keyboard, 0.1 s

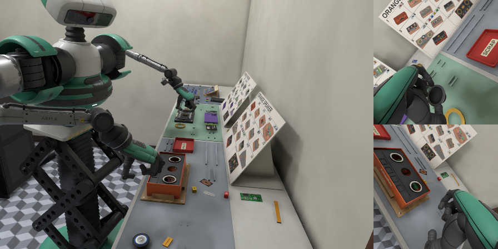R -103 417 614, 0 100 0, 93 0 36, 30, tips 16 16 107, 16 78 107, 6 43 74, -10 40 66, -21 39 59. L 18 442 1284, 1 100 2, -90 0 43, 25, tips 16 -19 107, 16 -74 108, 7 -45 64, -10 -42 57, -22 -41 52. Base. Camera 1347, 2 37 93, 100 -5 0

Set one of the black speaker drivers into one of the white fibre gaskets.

R> x1 L> d2 r2 s27 e3 x15
